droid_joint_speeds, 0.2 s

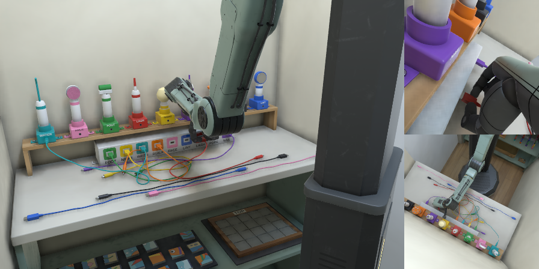R joints 35 20 75 -36 -86 91, 485 -421 34, 14 -6 -99, -54 -84 -2, 3, tips 23 40 128, 24 71 130, 8 54 75, -13 52 67. Torso joints 805. Base. Camera -204 632 533, 52 -78 -35, -84 -55 -2

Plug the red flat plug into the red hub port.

[-0.01, 0.02, -0.03, 0.00, 0.01, 0.01, 1.00, 0.003, 0.026, -0.013, 0.005, -0.022, -0.015, 0.000, 0.000, 0.000, 0.000, 0.000, 0.000, 0.000, 0.000, 0.000, 0.00]
